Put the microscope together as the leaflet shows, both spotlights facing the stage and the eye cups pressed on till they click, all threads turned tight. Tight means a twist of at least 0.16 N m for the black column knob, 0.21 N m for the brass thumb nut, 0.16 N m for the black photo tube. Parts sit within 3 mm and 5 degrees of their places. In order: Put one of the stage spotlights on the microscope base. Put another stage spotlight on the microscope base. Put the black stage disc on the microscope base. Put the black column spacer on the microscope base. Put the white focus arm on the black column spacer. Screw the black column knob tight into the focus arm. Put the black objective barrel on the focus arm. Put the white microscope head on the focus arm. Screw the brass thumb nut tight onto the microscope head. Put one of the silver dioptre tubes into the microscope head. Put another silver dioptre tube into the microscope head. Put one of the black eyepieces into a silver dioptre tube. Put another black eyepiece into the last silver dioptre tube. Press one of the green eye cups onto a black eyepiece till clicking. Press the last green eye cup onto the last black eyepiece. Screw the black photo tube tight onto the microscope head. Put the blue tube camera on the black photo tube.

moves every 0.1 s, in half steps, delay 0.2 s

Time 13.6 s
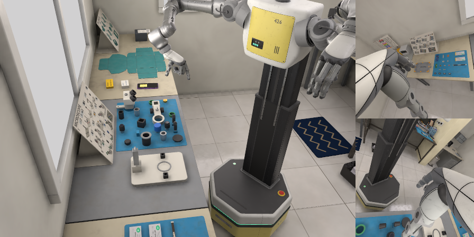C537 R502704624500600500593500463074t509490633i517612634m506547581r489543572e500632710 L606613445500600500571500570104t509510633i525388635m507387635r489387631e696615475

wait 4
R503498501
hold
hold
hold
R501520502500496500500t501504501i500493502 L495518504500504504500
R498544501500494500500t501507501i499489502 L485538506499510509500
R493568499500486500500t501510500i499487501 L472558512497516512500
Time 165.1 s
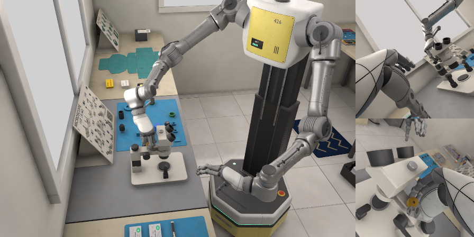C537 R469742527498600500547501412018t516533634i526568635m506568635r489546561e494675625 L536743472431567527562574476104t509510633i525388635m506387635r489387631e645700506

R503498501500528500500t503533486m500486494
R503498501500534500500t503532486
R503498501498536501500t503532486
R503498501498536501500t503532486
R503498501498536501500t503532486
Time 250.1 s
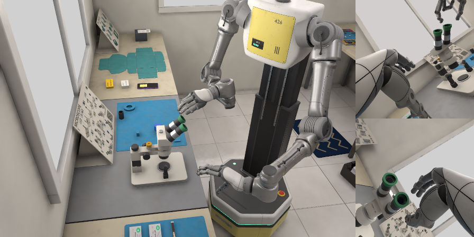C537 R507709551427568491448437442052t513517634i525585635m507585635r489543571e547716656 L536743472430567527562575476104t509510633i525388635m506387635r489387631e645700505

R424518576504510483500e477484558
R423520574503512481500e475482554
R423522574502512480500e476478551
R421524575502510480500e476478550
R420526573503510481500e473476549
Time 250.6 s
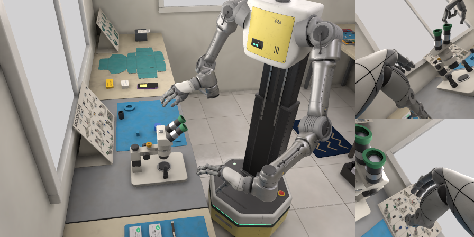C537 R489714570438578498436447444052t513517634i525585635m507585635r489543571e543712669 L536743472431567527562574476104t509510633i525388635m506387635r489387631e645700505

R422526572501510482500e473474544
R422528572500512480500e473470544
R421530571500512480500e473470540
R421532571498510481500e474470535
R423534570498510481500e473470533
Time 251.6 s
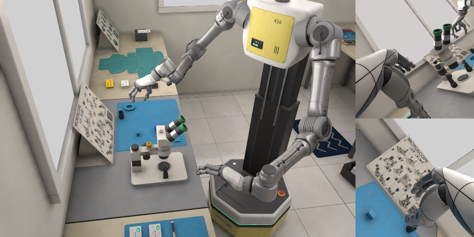C537 R448733609472596505412477459052t513517634i525585635m507585635r489543571e529696693 L536743472431567527562574476104t509510633i525388635m506387635r489387631e645700505

R427548564497510482500
R429554563495510483500
R430558560495510483500
R438562555496508486500
R450564545496506491500
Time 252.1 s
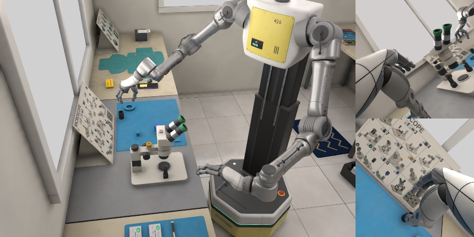C537 R428747626490599503406492468052t513517634i525585635m507585635r489543571e521690694 L536743472431567527562574476104t509510633i525388635m506387635r489387631e645700505

R464562533498504494500
R478558520499502498500
R491548510
R500536504
R503522501
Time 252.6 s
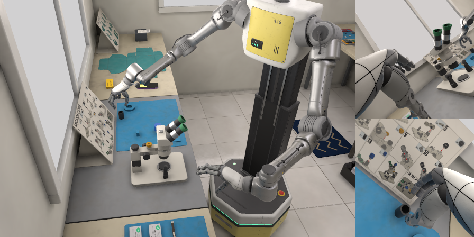C537 R416764637500600500404500473052t513517634i525585635m507585635r489543571e514689687 L536743472431567527562574476104t509510633i525388635m506387635r489387631e645700505

R504510500500500500500
hold
hold
R502496499
Rt500503500i500497500m500496500
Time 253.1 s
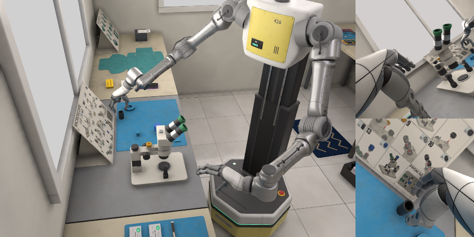C537 R415770638500600500404500473052t513517634i525585635m507585635r489543571e514691684 L536743472431567527562574476104t509510633i525388635m506387635r489387631e645700505

R502498499t501505500i500495500m500495500
R504508500i500495500m500495500
R506522499t501504500i500495500m500495500
R506530499500498500500t500503500i500495500m500495500
R506526499t500503500i500495500m500495500
R504516500t500503500i500495500m500495500
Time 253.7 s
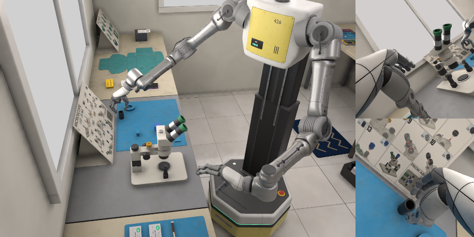C537 R416773638500600500404500473040t514522634i525578635m507578635r489543571e514692681 L536743472431567527562574476104t509510633i525388635m506387635r489387631e645700505

Rt500503500i500495500m500495500
Rt501503500i500495500m500495500
Rt501503500i500495500m500495500
R503498501t501504500i500495500m500495500
Rt500502500i500499500m500499500
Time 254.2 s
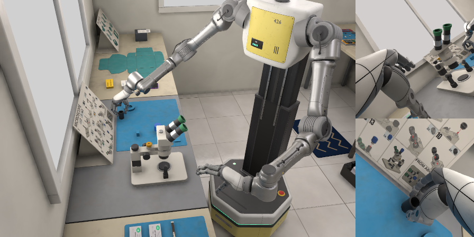C537 R416776638500600500404500472028t515526634i525571636m507570635r489543571e514693680 L536743472431567527562574476104t509510633i525388635m506387635r489387631e645700505

Rt500508498i499496498m500497498r500500499
Rt501515497i499494498m500494497r500500497
Rt501517496i499492498m499492497
Rt501517496i499491498m499491497r500500497
Rt501516496i499490497r500500497
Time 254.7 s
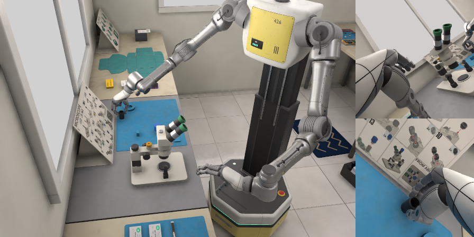C537 R416777638500600500404500472025t515528634i525569635m507569635r489543569e514693680 L536743472431567527562574476104t509510633i525388635m506387635r489387631e645700505

Rt501516496r500500497
Rt501517496r500501497
R504496498t501517496r500501497
R503496497t501517496r500501497
Rt501517496r500501497
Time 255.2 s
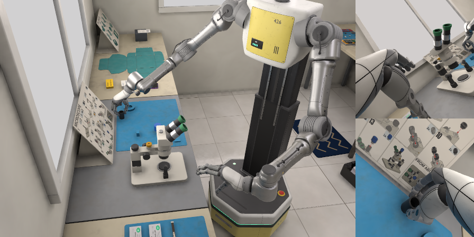C537 R416777638500600500404500472024t515528634i526568635m506568635r489544565e514693680 L536743472431567527562574476104t509510633i525388635m506387635r489387631e645700505

Rt501517496
Rt501517496r500501498
R503494501t501517495r500502499
R504480498t501517495m500492497e493490509
R504460494t501517495
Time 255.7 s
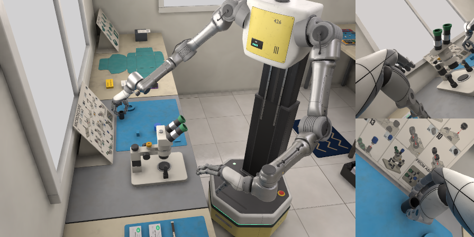C537 R416776638500600500404500472024t515528634i526568635m506568635r489546561e514693680 L536743472431567527562574476104t509510633i525388635m506387635r489387631e645700505

R513442484500494500500t501517496
R523428468500486500500t501517496
R532424454500476500500t501517496
R540426441500468500500t501517496
R543434438500464500500t501517496
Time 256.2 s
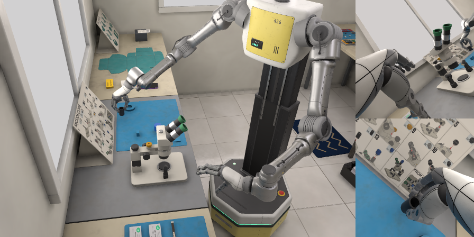C537 R418766634500600500405500468024t515528634i526568635m507568635r489547560e514689687 L536743472431567527562574476104t509510633i525388635m506387635r489387631e645700505

R542440436499462498500t501517495
R542444436501460497500t501517495
R544446435501460497500t501517495
R546450435499460498500t501517496
R545450433499460498500t501517496
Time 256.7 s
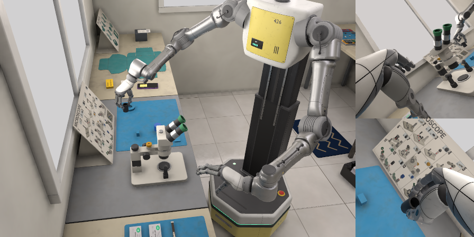C537 R429748616499600501423500436024t515528634i526568635m507568635r489547560e508677694 L536743472431567527562574476104t509510633i525388635m506387635r489387631e645700505

R547452432500460500500t501517496
R546454430499460498500t501517495
R546456430499460498500t501517495
R546456430499460498500t501517495
R548458429500462500500t501517496
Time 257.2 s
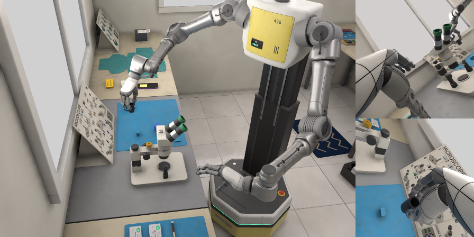C537 R441736598499600501450501413024t515528634i526568635m507568635r489547560e500668691 L536743472431567527562574476104t509510633i525388635m506387635r489387631e645700505

R548458429500462500500t501517496
R548460429499460498500t501517496
R547460428499460498500t501517495
R549460427499460498500t501517495
R549462427498460501500t501517495
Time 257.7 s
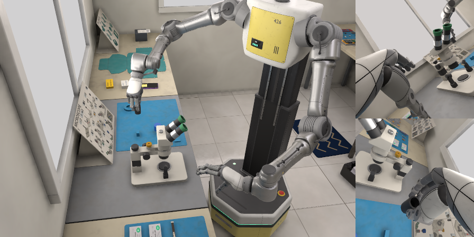C537 R451727581499600502480501402024t515528634i526568635m507568635r489547560e493664684 L536743472431567527562574476104t509510633i525388635m506387635r489387631e645700506

R548464429498462501500t500517496
R548464429500462500500t500517496
R550466429499462498500t500517496
R549468427499462498500t500517495
R549470427500462500500t500517495
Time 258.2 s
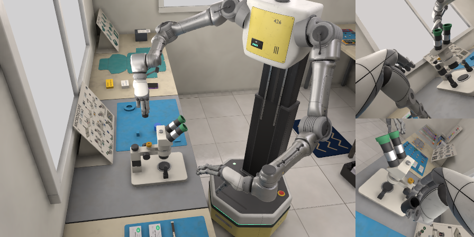C537 R463718561498600501517501401024t515528634i526568635m507568635r489547560e486661668 L536743472431567527562574476104t509510633i525388635m506387635r489387631e645700506

R552468423500462500500t500517495
R552472423500468500500t500517496
R551476426500476500500t500517496
R545486437500486500500t500517496
R535496450500492500500t500517495
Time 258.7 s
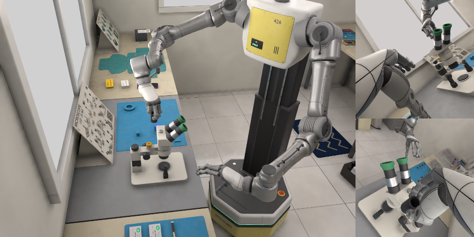C537 R477710538498600500551501414024t515528634i526568635m507568635r489547560e483660642 L536743472431567527562574476104t509510633i525388635m506387635r489387631e646700506

R521510472t500517495
R509518490t500517495
R503514501t500517495
R502504504498500501500t500517496
Rt500517496
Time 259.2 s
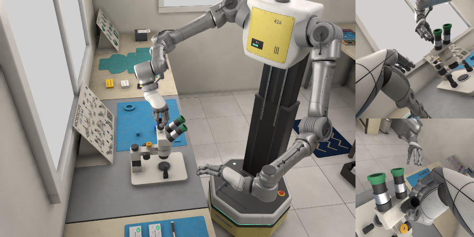C537 R483712529498600501556501417024t515528634i526568635m507568635r489547560e484662634 L536743472431567527562574476104t509510633i525388635m506387635r489387631e646700506

Rt500517496
Rt500517495m500493497
R504502498502500499500t500517495
R504506498t500517495
R504506498t500517496
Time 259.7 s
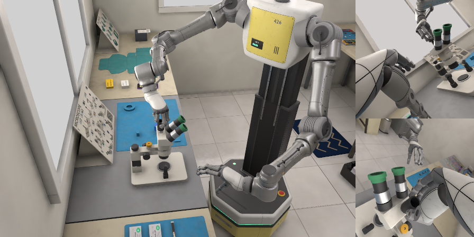C537 R483712529498600500556501417024t515528634i526568635m507568635r489547560e485662634 L536743472431567527562574476104t509510633i525388635m506387635r489387631e646700506

R503504501t500517496
R501504502t500517496
R502504504t500517495
R503504503t500517495
R503504501t500517495
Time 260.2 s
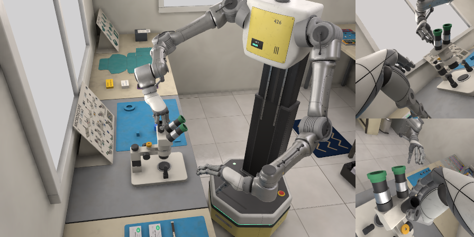C537 R483714528498600501556502417024t515528634i526568635m507568635r489547560e485663633 L536743472431567527562574476104t509510633i525388635m506387635r489387631e646700506

R503504501t500517496
R501502502500504500500t500517496
R501500502500516500500t500517496
R501498502500530500500t500518495
R503498501500536500500t500518495
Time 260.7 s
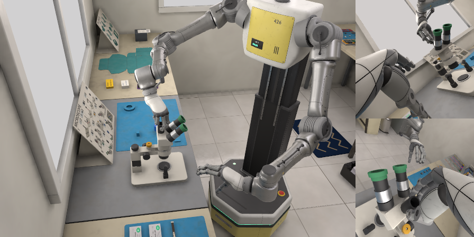C537 R483716528498600501553502416024t515528634i526568635m507568635r489547560e485664634 L536743472431567527562574476104t509510633i525388635m506387635r489387631e646700506

R503498501498536501500t500518495
R503498501498536501500t500518495
R503498501498538501500t500518496
R503498501498538501500t500518495
R503498501498538501500t500518495
